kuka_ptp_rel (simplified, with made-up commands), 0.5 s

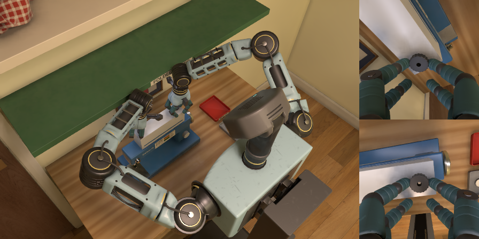R joints 125 21 -130 98 118 -61 158, 486 -87 271, 7 1 -100, -15 -99 -2, 25, tips 19 -20 131, 19 21 131, -19 19 131, -19 -18 131. L joints 109 30 -110 98 -87 76 -151, 514 109 275, 20 7 -98, -78 62 -12, 25, tips 19 20 131, 19 -21 132, -19 -19 131, -19 20 131. Torso joints 768. Base. Camera -141 444 1349, 44 -38 -81, -65 -76 0

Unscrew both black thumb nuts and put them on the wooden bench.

R: PTP_REL {A1 -3.03, A2 2.10, A3 3.92, A4 -0.08, A5 -7.08, A6 -5.59, A7 -49.46}
R: GRIP(6.5)
R: SET_thumb({thumb_x 0.1, thumb_y 12.1, thumb_z -4.9})
R: SET_index({index_x 0.0, index_y -21.0, index_z -8.0})
R: SET_middle({middle_x 0.0, middle_y -15.8, middle_z -6.9})
R: SET_ring({ring_x 0.0, ring_y 18.0, ring_z -8.1})
L: PTP_REL {A1 1.12, A2 0.07, A3 -1.50, A4 0.96, A5 3.64, A6 0.76, A7 52.22}
L: GRIP(7.1)
L: SET_thumb({thumb_x -0.5, thumb_y -11.7, thumb_z -5.4})
L: SET_index({index_x 0.0, index_y 21.6, index_z -8.8})
L: SET_middle({middle_x 0.0, middle_y 16.0, middle_z -7.5})
L: SET_ring({ring_x 0.0, ring_y -16.2, ring_z -7.5})
